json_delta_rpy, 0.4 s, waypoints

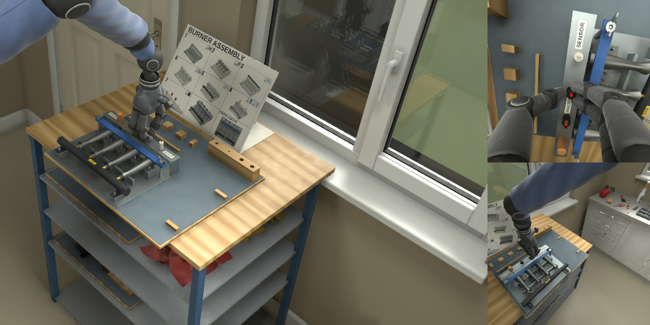R 460 -865 999, 0 0 -100, -74 68 0, 8, tips 0 -16 175, 15 12 177, -15 16 178. Base. Camera -1074 -880 2131, 77 -15 -62, -10 -99 12

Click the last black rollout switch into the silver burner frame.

{"arm": {"position": {"x": -0.8, "y": 0.4, "z": 20.2}, "grip": 0.18, "thumb": {"thumb_x": 0.0, "thumb_y": -8.0, "thumb_z": 1.0}, "index": {"index_x": 0.0, "index_y": 12.1, "index_z": 1.3}, "middle": {"middle_x": 0.0, "middle_y": 9.1, "middle_z": 0.0}}, "base": {"forward": -0.1, "left": 0.0, "turn_left": 0.0}}
